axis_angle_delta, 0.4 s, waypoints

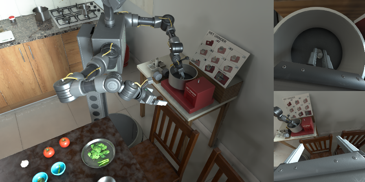R 357 -531 501, 68 44 -59, 58 -81 5, 110. L 598 92 156, 41 7 -91, 19 -98 1, 18. Base. Camera 296 -1383 1314, -4 74 -67, 100 5 -1

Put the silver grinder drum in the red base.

right position: -0.2 0.0 0.1; rotation: -0.07 -0.97 0.24 0.1
left position: -0.1 0.1 -0.2; rotation: 0.08 -0.16 -0.98 3.7; gripper: 0.0
base: 0.0 0.0 0.0
